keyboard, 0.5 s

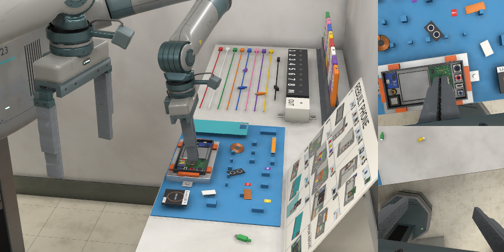R -175 454 846, 0 100 0, -43 0 -90, 128. L 4 725 1316, 14 99 -1, -16 1 -99, 3. Base. Camera 768, 0 44 90, 100 1 0

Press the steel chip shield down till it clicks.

L> a2 f4 i1 j5 x3
